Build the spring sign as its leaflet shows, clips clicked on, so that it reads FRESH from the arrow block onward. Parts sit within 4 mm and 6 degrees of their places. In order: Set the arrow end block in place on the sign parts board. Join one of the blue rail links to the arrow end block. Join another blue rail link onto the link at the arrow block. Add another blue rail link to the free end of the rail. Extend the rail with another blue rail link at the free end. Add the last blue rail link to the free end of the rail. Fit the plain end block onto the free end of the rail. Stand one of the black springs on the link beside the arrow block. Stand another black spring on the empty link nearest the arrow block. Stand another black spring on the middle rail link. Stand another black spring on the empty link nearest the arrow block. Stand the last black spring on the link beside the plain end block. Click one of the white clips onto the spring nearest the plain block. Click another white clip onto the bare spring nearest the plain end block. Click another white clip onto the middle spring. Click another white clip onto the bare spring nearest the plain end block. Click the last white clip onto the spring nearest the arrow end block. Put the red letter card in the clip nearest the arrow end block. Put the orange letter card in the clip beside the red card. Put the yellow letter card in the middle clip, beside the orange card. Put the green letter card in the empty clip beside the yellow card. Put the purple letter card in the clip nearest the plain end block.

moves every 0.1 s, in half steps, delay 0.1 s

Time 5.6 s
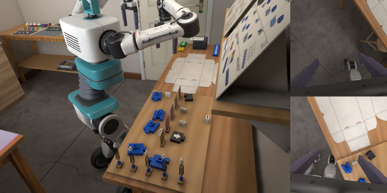C535 R524627533500600500560500420128e539572460 L473616631500600500560500420128e399561634

B500500426
B500500423
L500500500 B500500421
B500500419
B500500419
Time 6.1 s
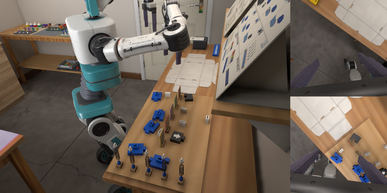C535 R527627500500600500533500406128e520572426 L508616609500600500533500406128e438561633

B500500419
B500500420
B500500421
B500500424
B500500426
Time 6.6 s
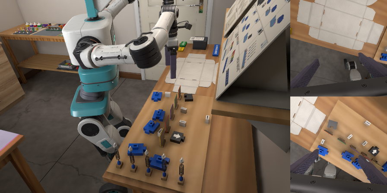C535 R520627466500600500502500400128e490572398 L535616576500600500503500400128e476561621

B500500430
B500500434
B500500439
B500500444
B500500450
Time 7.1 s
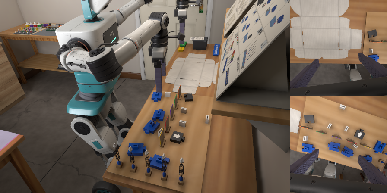C535 R507627442500600500478500403128e461572384 L549616544500600500478500402128e503561603

B500500456
L499500502 B500500463
R501500503 B500500470
B500500477
B500500484
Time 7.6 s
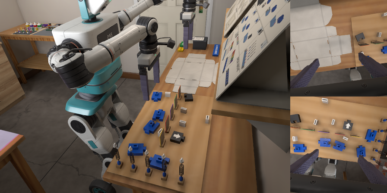C535 R498627431500600500465500406128e444572379 L553616526500600500465500406128e515561590

L501500503 B500500492
hold
hold
hold
hold
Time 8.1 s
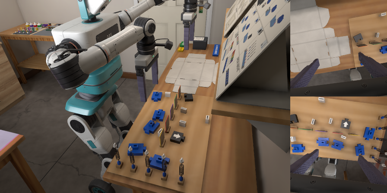C535 R497627430500600500463500407128e443572379 L553616525500600500464500407128e516561589

R510514494500500500460 L504500514
R521532487500502500460 L507500529
R536552477500502500460 L512500548
R547570469500504500460 L517500564
R554580464500504500480 L519500573
